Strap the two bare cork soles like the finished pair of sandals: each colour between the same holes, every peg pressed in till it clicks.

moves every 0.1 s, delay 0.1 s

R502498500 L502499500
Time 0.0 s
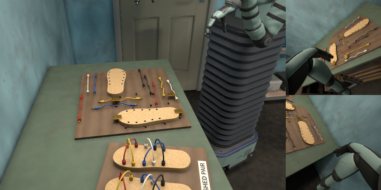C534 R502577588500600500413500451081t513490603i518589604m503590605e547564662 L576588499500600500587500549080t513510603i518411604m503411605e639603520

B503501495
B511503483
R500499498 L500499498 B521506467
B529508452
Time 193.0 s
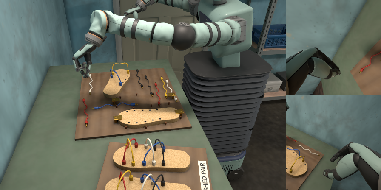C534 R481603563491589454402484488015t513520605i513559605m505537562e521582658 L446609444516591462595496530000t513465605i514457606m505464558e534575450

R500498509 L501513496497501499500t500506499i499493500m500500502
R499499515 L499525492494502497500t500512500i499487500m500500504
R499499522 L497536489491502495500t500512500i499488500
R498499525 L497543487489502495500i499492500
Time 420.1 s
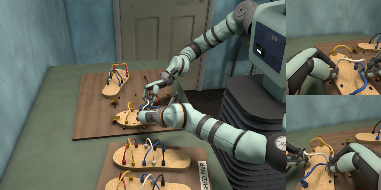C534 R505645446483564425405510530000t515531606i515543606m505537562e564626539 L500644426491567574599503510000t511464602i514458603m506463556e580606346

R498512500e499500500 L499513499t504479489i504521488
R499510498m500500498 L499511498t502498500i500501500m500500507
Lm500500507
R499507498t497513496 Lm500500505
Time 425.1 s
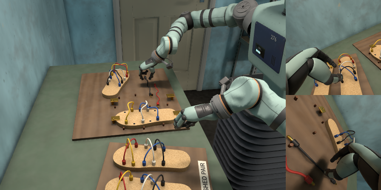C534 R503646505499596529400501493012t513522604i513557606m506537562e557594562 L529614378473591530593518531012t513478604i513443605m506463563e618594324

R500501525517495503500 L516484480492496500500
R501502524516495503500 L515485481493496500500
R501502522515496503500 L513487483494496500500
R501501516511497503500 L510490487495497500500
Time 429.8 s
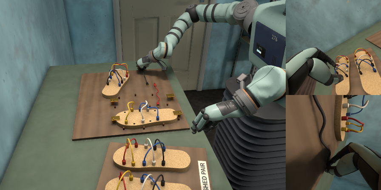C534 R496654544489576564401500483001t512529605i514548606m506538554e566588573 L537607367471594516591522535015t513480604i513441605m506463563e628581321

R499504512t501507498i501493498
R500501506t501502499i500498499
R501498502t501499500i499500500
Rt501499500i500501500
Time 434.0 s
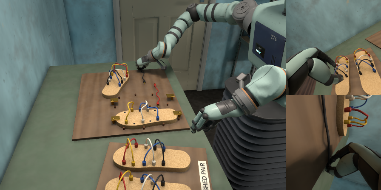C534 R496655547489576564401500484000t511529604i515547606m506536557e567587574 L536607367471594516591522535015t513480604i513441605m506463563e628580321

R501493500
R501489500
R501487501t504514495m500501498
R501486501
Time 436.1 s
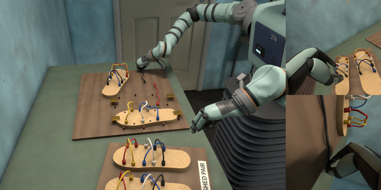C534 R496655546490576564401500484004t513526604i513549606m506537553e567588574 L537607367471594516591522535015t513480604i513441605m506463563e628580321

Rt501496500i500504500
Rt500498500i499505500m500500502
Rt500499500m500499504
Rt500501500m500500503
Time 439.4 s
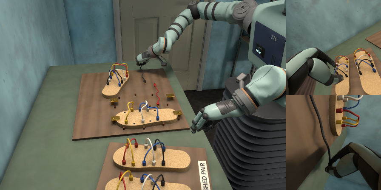C534 R496649547489576564401500484001t513529604i514549605m505536555e568584575 L537607367471594516591522535015t513480604i513441605m506463563e628580321

hold
hold
hold
R501497500
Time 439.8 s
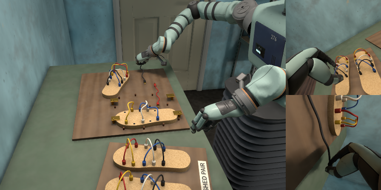C534 R496649547489576564401500484001t513529604i514549605m505536555e568584575 L536607367471594516591522535015t513480604i513441605m506463563e628580321

R501495500
R501491499
R502486497499500500500e498491500
R502478495
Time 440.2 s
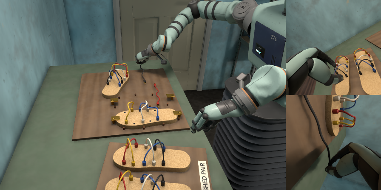C534 R496645546489577563401500484001t513529604i514549605m505536555e568582575 L536607367471594516591522535015t513480604i513441605m506463563e628580321

R502471492499501500500
R502467490497501500500
R502464488496501499500
R502462488495502499500
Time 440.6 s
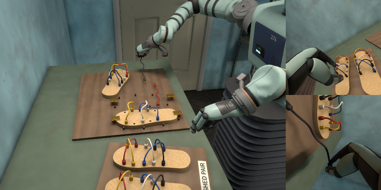C534 R497632541491579561401500485001t513529604i514549605m505536555e568576576 L537607367471594516591522535015t513480604i513441605m506463563e628580321

R502463487493502499500
R502466484491503499500
R503469482491503500500
R503474478491503500500t500504499i500497499m500501499
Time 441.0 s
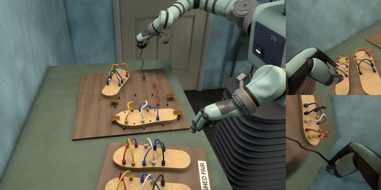C534 R497617534493586551401499489000t514533603i514545604m506536555e567570575 L537607367471594516591522535015t513480604i513441605m506463563e628580321

R504480474490503499500
R505487470491502499500t499499502i499501502m500500508
R505491466491502500500t499500502e484497486
R505493464490503500500t499501501i500499501e483499485
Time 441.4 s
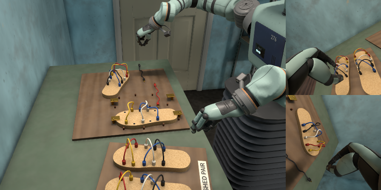C534 R499611520496592538400498493000t513533604i514546606m506536561e562568570 L536607367471594516591522535015t513480604i513441605m506463563e628580321

R506494463490503500500t500504500i501496500
R506495466492502500500t500505498i501494498m499500500 L501499501
R504497482495501500500t501510496i502489496m500500497
Rt501511496i502488496 L501498501
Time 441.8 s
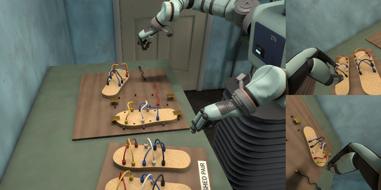C534 R501610507497596528400498496000t513534604i514543605m505537562e556568565 L536607367471594516591522535015t513480604i513441605m506463563e628580321

R501499501t500504499i500496499m500500497
Rt500503499i500497499m500500497
hold
R501500503m500500498
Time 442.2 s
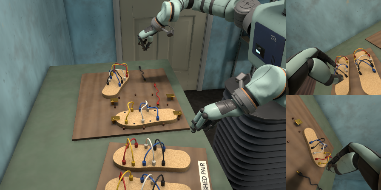C534 R501610507497596527400498496000t512534604i514542605m505537558e556569565 L536607368471594516591522535015t513480604i513441605m506463563e628580321

R500504508502499500500i501497499
R499510515504498500500t501504498i501498499
R498517524505497500500t501498499i500504500m500500502
R497522531506497500500t500492500i498512501m500500504
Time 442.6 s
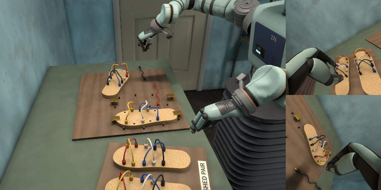C534 R500615513497595531400499493000t512532604i515541605m505537557e559571568 L536607367471594516591522535015t513480604i513441605m506463563e628580321

R496524535508497501500t500490500i498515501m500500505
R496525535508496501500
R496525534508496501500
R496525534508496501500
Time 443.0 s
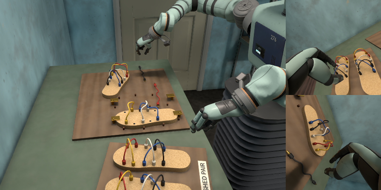C534 R498626529494590542401499488010t512523604i513555606m505537562e566574574 L536607368471594516591522535015t513480604i513441605m506463563e628580321

R496526535508496501500
R497526534508496501500
R497528532507496501500t500501500
R497529528507496501500
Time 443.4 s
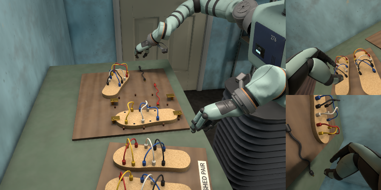C534 R495639544490585552402500481011t512523604i513556606m505537562e571577578 L536607368471594516591522535015t513480604i513441605m506463563e628580321

R498530522507496501500
R499526515506497501500
R500518508504498501500
R501509504502499501500
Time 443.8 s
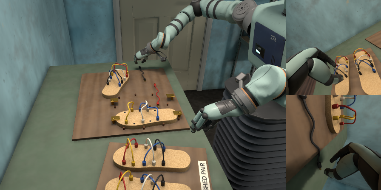C534 R494650552486580559403501477010t512523604i513556606m505537562e572583578 L536607368471594516591522535015t513480604i513441605m506463563e628580321

R501502502
R501499500
hold
hold
R501502500
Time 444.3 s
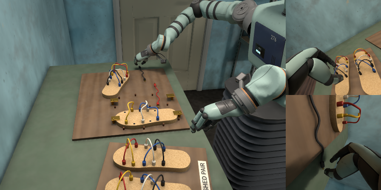C534 R494651552486579559403500476010t512523604i513556606m505537562e572583578 L536607368471594516591522535015t513480604i513441605m506463563e628580321

R501506500499500501500
R501509500
R501510501499501501500e497505497
R500507501
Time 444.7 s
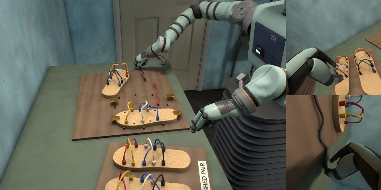C534 R494655552485580558403499477010t512523604i513556606m505537562e572586577 L536607368471594516591522535015t513480604i513441605m506463563e628580321

R500503500
hold
hold
Rt501502500i500496499
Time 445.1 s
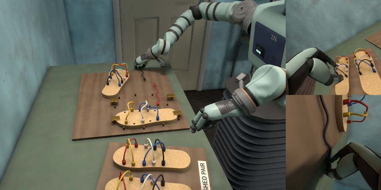C534 R494656552485580558403498477010t512524604i513556606m505537562e572586577 L536607368471594516591522535015t513480604i513441605m506463563e628580321

Rt501504501i501493500
Rt501504500
Rt501505500i501493500
Rt501506500i501491499
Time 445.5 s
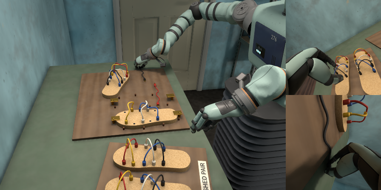C534 R494656552485580558403498477005t512527605i513552607m505537562e572586577 L536607367471594516591522535015t513480604i513441605m506463563e628580321

Ri501490499
Rt500501500
Rt501504498i502492497m500500499
Rt502507497i502490496m500500497
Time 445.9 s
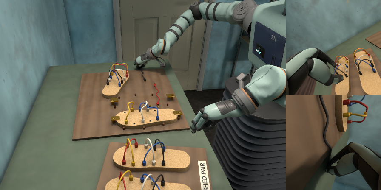C534 R494656552485580558403498477002t512528605i513548607m505537562e572586577 L536607367471594516591522535015t513480604i513441605m506463563e628580321

hold
Rt501509498i502489497m500500497
Rm500500497
hold
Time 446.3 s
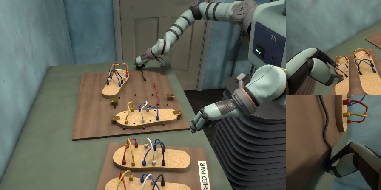C534 R494656552485580558403498477001t513529605i514548607m505537558e572586577 L536607367471594516591522535015t513480604i513441605m506463563e628580321

hold
Rm500500497
R502500499500500500500
R502500497
R502498494501501499500
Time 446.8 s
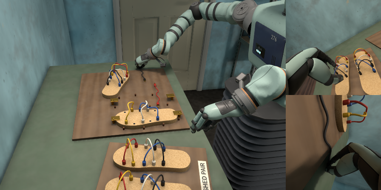C534 R494656552485580559403498477001t513529605i514548607m505537555e572586577 L536607368471594516591522535015t513480604i513441605m506463563e628580321

R503496491502501499500
R502496490502502500500t501507498i501491497m500501500
R502497491502502500500t500506499i500493498m500500501
R502497493
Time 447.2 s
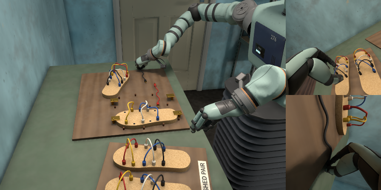C534 R495656548487578561402499480002t513528605i514548606m505537555e569588575 L536607368471594516591522535015t513480604i513441605m506463563e628580321

R502498496501501500500t501505499i501495499
Rt501502499i501498499
R501498499t501500500i501500500m500500499
Rt500499500i500501500
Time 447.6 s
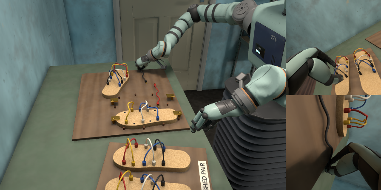C534 R495655547488577562402500481003t513527605i514548607m505537555e569589575 L536607368471594516591522535015t513480604i513441605m506463563e628580321

Rt500499500i500503500
Rt500498499i499505500
Rt500495499i499510499m500500501
Rt500495499i498513499m500500504
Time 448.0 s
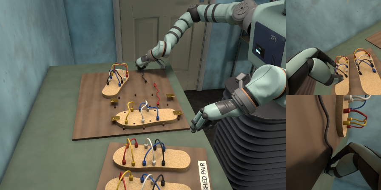C534 R495655547488577562402500481007t512524605i513551607m505537555e569589574 L536607368471594516591522535015t513480604i513441605m506463563e628580321

Rt500498500i499508499m500500503
Rt500502500i499500499
Ri500496499m500500502
hold
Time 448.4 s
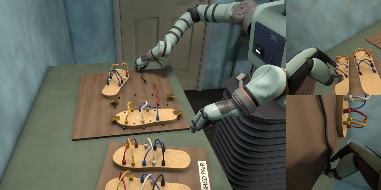C534 R495655547488577562402500481010t512523605i512556606m505537558e569589574 L536607368471594516591522535015t513480604i513441605m506463563e628580321

Rm500500502
Ri500499500m500500502
hold
Rm500500502
Rm500500502
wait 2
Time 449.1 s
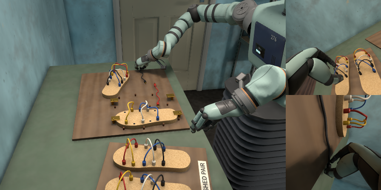C534 R495655547488577562402500481008t512524605i513554605m506536562e569589575 L536607368471594516591522535015t513480604i513441605m506463563e628580321

R502499501
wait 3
Rt500503500i500497500
Rt500505500i500495500
Rt500505500
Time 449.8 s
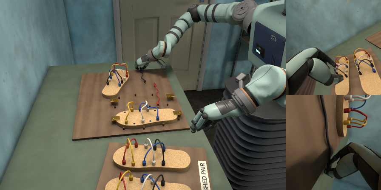C534 R495655547488577562402500481006t513525605i513553605m505536562e569589575 L536607368471594516591522535015t513480604i513441605m506463563e628580321

Rt500505500i501495500
Rt500502500i501495500
Rt501504499i501496499
Rt501510496i501491496m500500498
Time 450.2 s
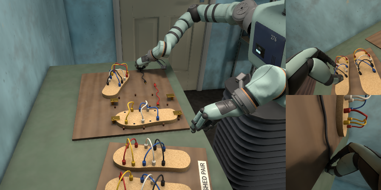C534 R495655547488577562402500481002t512528605i513549606m505536562e569589575 L536607368471594516591522535015t513480604i513441605m506463563e628580321

Rt502515494i502487494m500500497
hold
Rt501514495i502487495m500500497
hold
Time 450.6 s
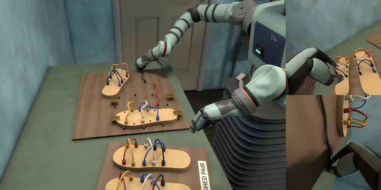C534 R495655547488577562402500481000t513530604i513549605m506536559e569589575 L536607368471594516591522535015t513480604i513441605m506463563e628580321

Rm500500497
hold
hold
Rm500500497
R501495500
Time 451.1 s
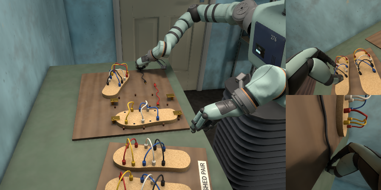C534 R495655547488577562402500481000t513530604i513549605m506537556e569589575 L536607368471594516591522535015t513480604i513441605m506463563e628580321

R501492500
R501488501
R501486501m500501499
R501486500
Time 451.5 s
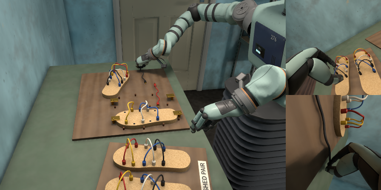C534 R495652547487578562402499481000t513530604i513549605m506537554e569586576 L536607368471594516591522535015t513480604i513441605m506463563e628580321

R501489500
R501493501
hold
hold
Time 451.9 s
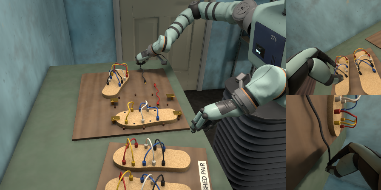C534 R496648547487577562402500481001t513530604i513549605m506538553e570585576 L536607368471594516591522535015t513480604i513441605m506463563e628580321

hold
R501498500
R501496499
R501491498
R501486496
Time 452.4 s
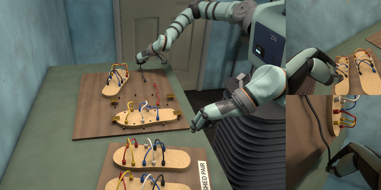C534 R496647547488578562402500481001t513530604i513549605m506538553e570584576 L536607368471594516591522535015t513480604i513441605m506463563e628580321

R502479493499500500500
R502473490498500499500
R502468487497501499500e496484499
R502465485496502499500
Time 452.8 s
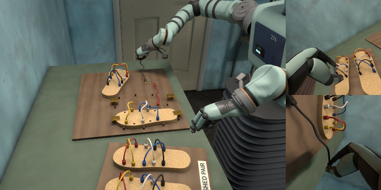C534 R496636542488579560402500481001t513530604i513549605m506538553e569579576 L536607368471594516591522535015t513480604i513441605m506463563e628580321

R503466482494502499500
R503469479492502498500
R503474476491502498500
R504478473491502499500
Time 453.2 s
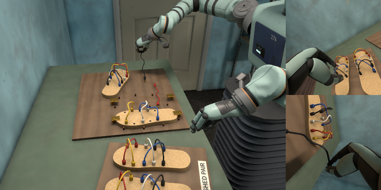C534 R497623532492586551401500484001t513530604i513549605m506538553e566574575 L536607368471594516591522535015t513480604i513441605m506463563e628580321

R505483469491503499500
R506487466491503498500
R506489465491502499500
R506491464491502499500
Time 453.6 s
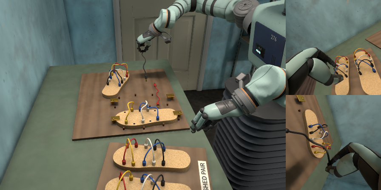C534 R499617517495592539401500488001t513530604i513549605m506538553e560574569 L536607368471594516591522535015t513480604i513441605m506463563e628580321

R506491464491503499500 L501498501
R505491464491503499500 L500498502
R505491464491502499500 L498499508
R506491464491502499500 L494499515
